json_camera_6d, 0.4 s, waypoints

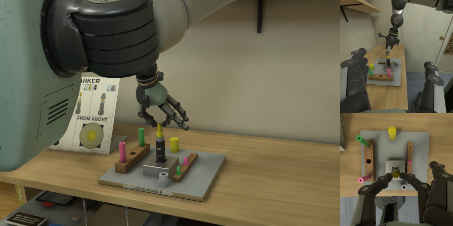R -33 29 1042, 19 78 60, 96 -1 -29, 14, tips 0 -17 145, 23 79 144, 0 14 146, -23 90 140. L -358 -83 1017, 96 12 -24, -27 41 -87, 126, tips 0 76 145, 23 -74 147, 0 -74 147, -23 -74 147. Camera 519, -3 -96 -29
{"right": {"position": [-0.033, 0.029, 1.042], "rotation": [0.227, -0.625, 0.747, 0.956, -0.005, -0.295], "gripper": 0.014, "thumb": [0.000, -0.017, 0.145], "index": [0.023, 0.079, 0.144], "middle": [0.000, 0.014, 0.146], "ring": [-0.023, 0.090, 0.140]}, "left": {"position": [-0.358, -0.083, 1.017], "rotation": [0.002, -0.905, -0.425, -0.268, 0.409, -0.872], "gripper": 0.126, "thumb": [0.000, 0.076, 0.145], "index": [0.023, -0.074, 0.147], "middle": [0.000, -0.074, 0.147], "ring": [-0.023, -0.074, 0.147]}}

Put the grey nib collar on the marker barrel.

{"right": {"position": [-0.032, 0.012, 1.022], "rotation": [0.236, -0.586, 0.775, 0.957, 0.001, -0.290], "gripper": 0.039, "thumb": [0.000, -0.029, 0.145], "index": [0.023, 0.102, 0.130], "middle": [0.000, 0.027, 0.146], "ring": [-0.023, 0.101, 0.131]}, "left": {"position": [-0.358, -0.083, 1.017], "rotation": [0.002, -0.905, -0.426, -0.268, 0.410, -0.872], "gripper": 0.126, "thumb": [0.000, 0.076, 0.145], "index": [0.023, -0.074, 0.147], "middle": [0.000, -0.074, 0.147], "ring": [-0.023, -0.074, 0.147]}}
